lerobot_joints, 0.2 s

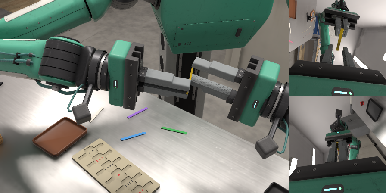R joints 34 71 -26 124 131 -33 50, 521 -211 246, 38 92 -11, -15 -5 -99, 6. L joints 60 8 -55 85 142 -64 28, 488 -173 250, -58 -80 14, 16 5 99, 28. Torso joints 564. Camera 936 -347 556, -79 14 -60, 18 98 0
{"right_j1.pos": 33.7, "right_j2.pos": 71.0, "right_j3.pos": -25.6, "right_j4.pos": 124.2, "right_j5.pos": 131.0, "right_j6.pos": -33.4, "right_j7.pos": 50.0, "right_grip.pos": 5, "left_j1.pos": 60.1, "left_j2.pos": 7.6, "left_j3.pos": -54.6, "left_j4.pos": 85.3, "left_j5.pos": 141.8, "left_j6.pos": -64.4, "left_j7.pos": 28.3, "left_grip.pos": 25, "t1.pos": 563.7}

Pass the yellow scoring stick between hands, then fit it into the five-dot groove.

{"right_j1.pos": 33.3, "right_j2.pos": 72.2, "right_j3.pos": -25.1, "right_j4.pos": 124.2, "right_j5.pos": 131.7, "right_j6.pos": -34.2, "right_j7.pos": 50.2, "right_grip.pos": 0, "left_j1.pos": 60.0, "left_j2.pos": 8.2, "left_j3.pos": -54.1, "left_j4.pos": 84.8, "left_j5.pos": 142.1, "left_j6.pos": -65.6, "left_j7.pos": 28.1, "left_grip.pos": 25, "t1.pos": 563.7}
